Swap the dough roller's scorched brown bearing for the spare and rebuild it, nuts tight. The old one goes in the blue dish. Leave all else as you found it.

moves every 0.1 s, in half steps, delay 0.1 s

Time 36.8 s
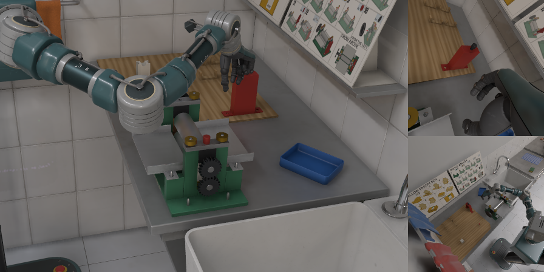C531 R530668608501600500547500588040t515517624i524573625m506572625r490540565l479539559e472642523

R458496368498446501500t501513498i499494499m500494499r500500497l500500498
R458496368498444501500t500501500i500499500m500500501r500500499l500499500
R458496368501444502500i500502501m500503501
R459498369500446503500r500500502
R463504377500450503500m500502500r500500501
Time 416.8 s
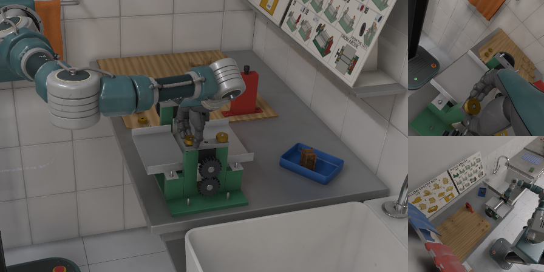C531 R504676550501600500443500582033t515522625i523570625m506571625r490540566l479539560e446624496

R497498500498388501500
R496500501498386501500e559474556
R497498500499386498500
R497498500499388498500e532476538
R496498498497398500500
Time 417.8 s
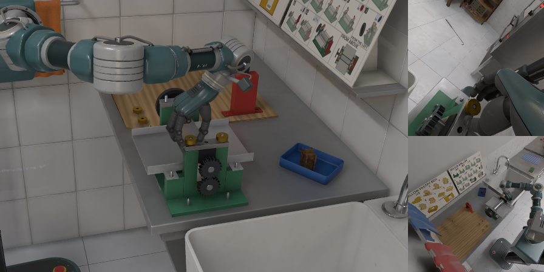C531 R503676549500600500408500460033t515522625i523570625m506571625r490540566l479539560e464615513

R497498502t500506500i500496500m500495500
Rm500495500
Rt499500500i500496501m500495500
Ri500496501m500495500
Ri500495500m500494500
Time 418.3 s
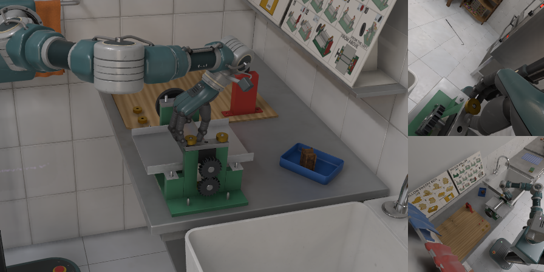C531 R503676550500600500408500460025t515525625i523566626m506565626r490540566l479539560e465615513

Ri500493499m500500499
Rt501510498i500495498m500497498
Rt502521494i499492497m500492496r500500497l500500498
Rt503527491i498488496m500488495l501500497
R497498500499506498500t502521494i498489497m500491497r500500497
R497498500499528498500r500500497l501501497
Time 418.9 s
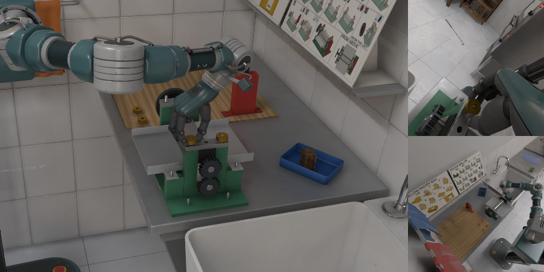C531 R503676550500600500408500460021t515527624i524564626m506563625r490540564l478539558e465615513

R497498500500558500500r500500497e493504491
R497500500500588500500m499490496l500500498
R497500502500608500500t504523493i498488496m499489496r500501497l500500498
R497500502500618500500t505526491i498487495m499488494l500500498e457520455
R498498501500620500500t505528490i498485495m500487494r500501497l500501498
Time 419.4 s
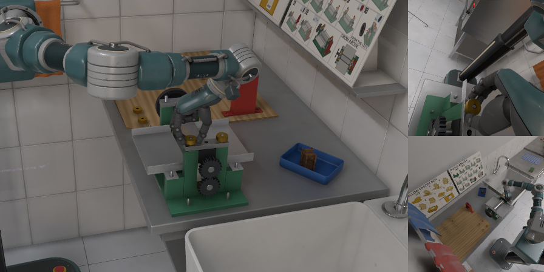C531 R503676550500600499401500516020t514527624i524563626m506562625r490540560l479540554e461617508

R498498501499620498500l500501498
R497498500499620498500t505528490r500501498
R497498500500620497500
R497500500500620497500
R497500500500620500500r500501499l500501499
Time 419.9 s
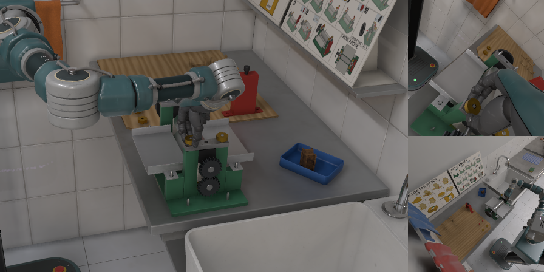C531 R504676550499600499465501594020t514528624i524563626m506562625r490542557l478541552e443625494

R497500500500618500500e410556469
R496500501499612498500
R496500501500606497500
R496500501499602498500
R496500501499600498500t506528490i497484494r499501500e475512497
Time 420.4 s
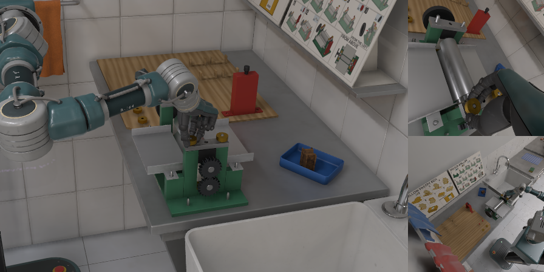C531 R504676549499600500561501580020t514528624i525563626m506563625r490542556l478542551e422637486

R496500501499600498500
R496500501499600498500
R496500501497600500500
R497500502498606501500
R497500502498612501500
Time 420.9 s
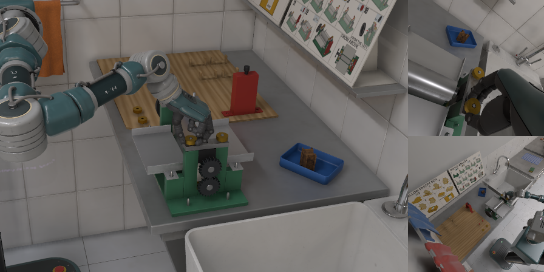C531 R504676549499600501600501504020t515528624i525564626m506562625r489543556l478542551e423635486

R497500502498616501500
R497500502496618501500e613442557
R497500502496620501500
R498498501496620501500
R498498501497620502500e578464564
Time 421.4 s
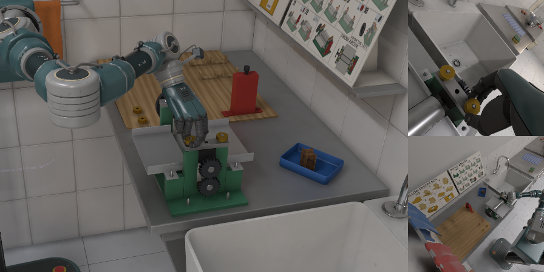C531 R504676549500600501556501417020t515528624i524563625m506562625r489543556l478542551e449622498

R498498501498614501500e559462556
R497498500498578501500
Re512486516
hold
hold
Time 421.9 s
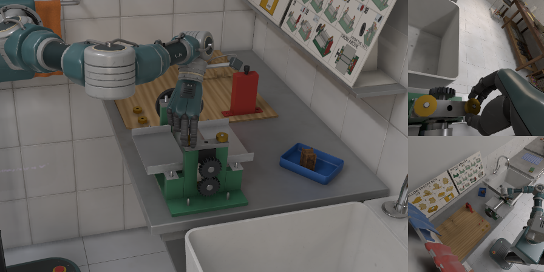C531 R503676549500600501483501401020t515527624i524563625m506562625r489543556l478542551e461615509

R498498501500498500500t505524492i497488496m499491496
R498498501500492500500t502509498i499495499m500496499
R498498501499480498500t500499500i501500500m500501500
R498498501499466498500t500499500i501501500
R498500501500436500500t499499500i500502500m500502500
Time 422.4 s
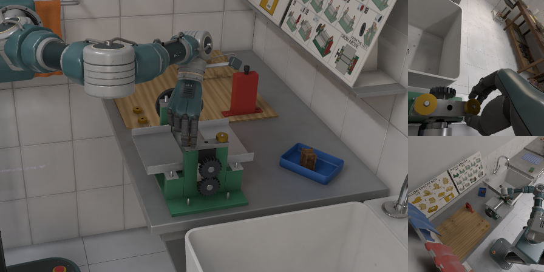C531 R503676549500600501489501401022t515526625i524564626m506562625r489543556l478542551e460615508

R498500501500408500500t500499500i500502500m500502500
R496498501500392500500t500496500i500505500m500506500r500499501l500500501
R496498501502388499500i500506500m500507500r500498504l501498503
R497498502502388499500m500505500r500499503l501498505
R497498502502388499500t500501500i499502500r500499506l500499503
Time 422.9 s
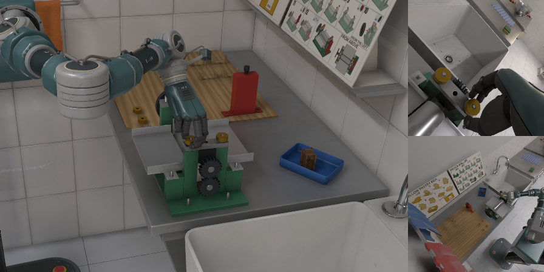C531 R504676549499600501561501421032t515522625i525569626m506569625r490542557l478542552e447622497

R498500504500388497500l501498503e388572453
R498500504500388497500r500500502l501498503
R498500504502392499500r500500502l501499503e415542475
R498500501502398499500r500500502
R498498501503404500500l500500502
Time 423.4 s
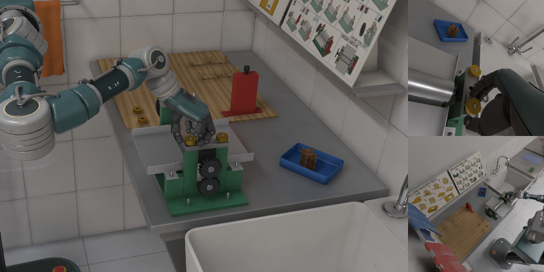C531 R504677549499600499600501507033t515522625i524571626m506571625r490541563l479538557e424636486

R498498501503404500500r500500502
R500500503503402500500l500500501
R500498503504400499500r500499501
R498498504503398500500
R497498502502394499500
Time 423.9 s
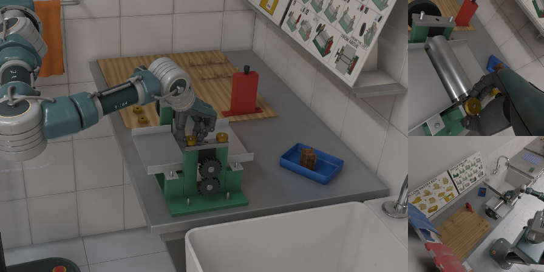C531 R504677549499600500559501581033t515522625i524571626m506571625r490541566l478539559e422635486

R497500502500390500500
R497500502500388500500
R497498502500388500500e591454548
R497498502500388500500
R497496500500388500500
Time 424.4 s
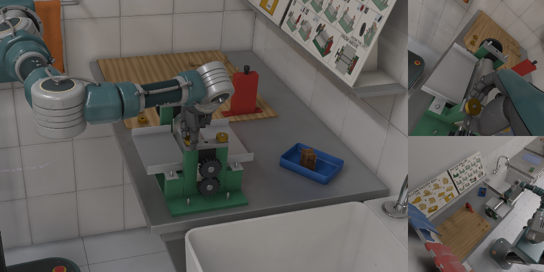C531 R504677550500600500468500595033t515522625i524571626m506571625r490540566l478539559e442626493

R496500501498386501500
R496500501498386501500e569472560
R496500501498388501500
R496498498499388498500e544474547
R496500498499388498500
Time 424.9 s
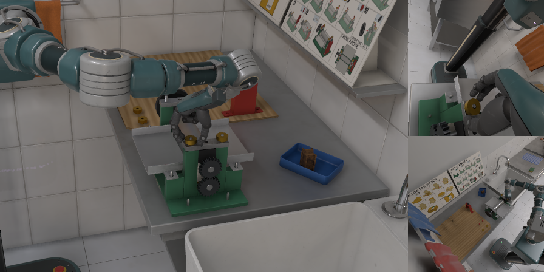C531 R503676550500600501403500525033t515522625i524571626m506571625r490540566l478539559e460618507

R496498498497400500500
R497500500497440500500e512490516
R498498501
hold
R498498501498500501500
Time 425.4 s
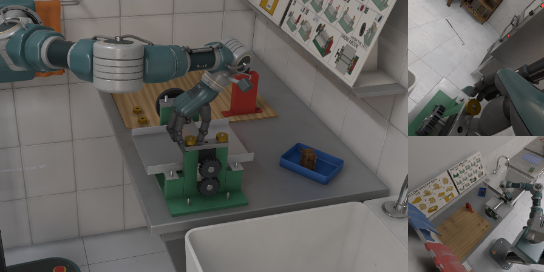C531 R503676550500600500408501460033t515522625i524571626m506571625r490540566l478539559e464614513

hold
R497500502500500500500
R496500501t500505500i500495500m500497500
Rt500506500i500494500m500495500
Rt500506499i500494499
